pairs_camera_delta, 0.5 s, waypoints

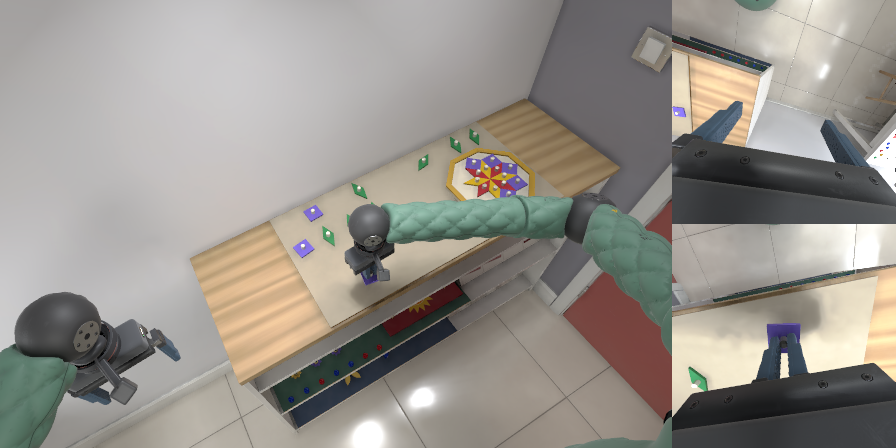R 86 120 1033, 8 57 82, -85 47 -24, 11. L -323 248 675, 8 57 81, -83 49 -26, 110. Base. Camera 990, -8 -57 -82

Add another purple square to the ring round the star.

R: position x=+149 y=-96 z=+47 rotation rx=-0.9 ry=-2.4 rz=-3.6 grip=-11 | L: position x=+1 y=-1 z=+0 | base forward=+0 left=+0 turn_left=+0.0
